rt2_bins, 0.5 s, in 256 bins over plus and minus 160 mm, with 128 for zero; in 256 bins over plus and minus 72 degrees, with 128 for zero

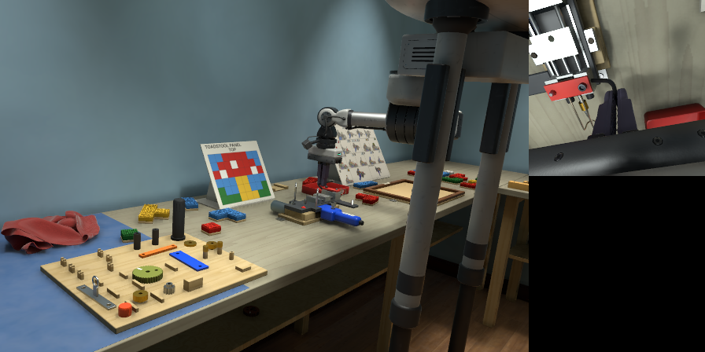R 670 -232 85, 1 0 -100, 100 7 1, 4. Base. Camera -254 925 397, 71 -68 -20, -68 -73 7

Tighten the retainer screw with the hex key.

0 116 127 151 128 128 128 255 128 128 128
